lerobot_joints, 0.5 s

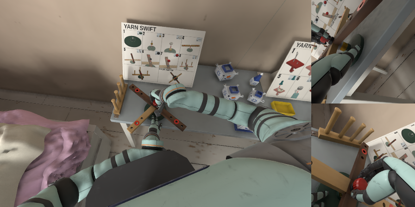R joints 22 43 -44 119 40 -82 71, 415 -148 93, -1 1 -100, 97 25 0, 22, tips 13 22 104, 19 56 106, 3 58 105. L joints 27 4 -76 90 10 -91 86, 302 -91 0, 9 11 -99, -90 44 -4, 25, tips 47 -87 63, 23 -121 81, 4 -129 86. Torso joints 280. Base. Camera 110 -16 671, 46 -20 -87, -33 -94 4
{"right_j1.pos": 22.2, "right_j2.pos": 43.1, "right_j3.pos": -44.0, "right_j4.pos": 118.8, "right_j5.pos": 40.0, "right_j6.pos": -81.7, "right_j7.pos": 70.5, "right_grip.pos": 27, "right_thumb_x.pos": 13.5, "right_thumb_y.pos": 22.4, "right_thumb_z.pos": 104.3, "right_index_x.pos": 19.3, "right_index_y.pos": 56.3, "right_index_z.pos": 105.7, "right_middle_x.pos": 3.3, "right_middle_y.pos": 57.7, "right_middle_z.pos": 104.8, "left_j1.pos": 26.5, "left_j2.pos": 3.7, "left_j3.pos": -75.9, "left_j4.pos": 90.2, "left_j5.pos": 10.1, "left_j6.pos": -91.2, "left_j7.pos": 85.8, "left_grip.pos": 31, "left_thumb_x.pos": 46.9, "left_thumb_y.pos": -87.2, "left_thumb_z.pos": 62.5, "left_index_x.pos": 22.6, "left_index_y.pos": -120.6, "left_index_z.pos": 81.2, "left_middle_x.pos": 3.7, "left_middle_y.pos": -128.8, "left_middle_z.pos": 85.6, "t1.pos": 279.7, "forward.pos": 0.0, "left.pos": 0.0, "turn_left.pos": 0.0}

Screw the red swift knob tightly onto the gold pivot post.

{"right_j1.pos": 19.9, "right_j2.pos": 36.4, "right_j3.pos": -41.8, "right_j4.pos": 118.9, "right_j5.pos": 35.7, "right_j6.pos": -94.9, "right_j7.pos": 83.6, "right_grip.pos": 32, "right_thumb_x.pos": 13.6, "right_thumb_y.pos": 20.1, "right_thumb_z.pos": 104.6, "right_index_x.pos": 19.2, "right_index_y.pos": 57.4, "right_index_z.pos": 105.7, "right_middle_x.pos": 3.2, "right_middle_y.pos": 59.1, "right_middle_z.pos": 104.9, "left_j1.pos": 26.6, "left_j2.pos": 3.2, "left_j3.pos": -75.3, "left_j4.pos": 89.1, "left_j5.pos": 12.2, "left_j6.pos": -91.4, "left_j7.pos": 84.7, "left_grip.pos": 12, "left_thumb_x.pos": 47.0, "left_thumb_y.pos": -87.5, "left_thumb_z.pos": 62.7, "left_index_x.pos": 22.6, "left_index_y.pos": -120.5, "left_index_z.pos": 81.4, "left_middle_x.pos": 6.6, "left_middle_y.pos": -113.5, "left_middle_z.pos": 99.5, "t1.pos": 279.5, "forward.pos": -0.1, "left.pos": 0.0, "turn_left.pos": 0.0}
